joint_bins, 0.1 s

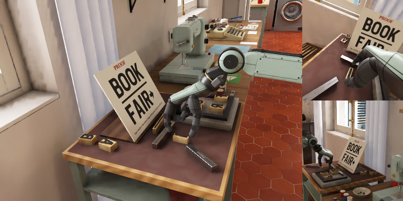R joints 11 9 87 10 -57 11, 659 -43 44, 10 27 -96, 95 -32 0, 36, tips 20 18 149, 20 94 150, 8 53 90, -13 48 80. Torso joints 740. Base. Camera 628 632 484, 16 -88 -44, -99 -14 -6

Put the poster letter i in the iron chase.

128 128 126 128 131 127 80 128 128 128 128 128 128 128 128 128 128 128 128 128 128 128 128
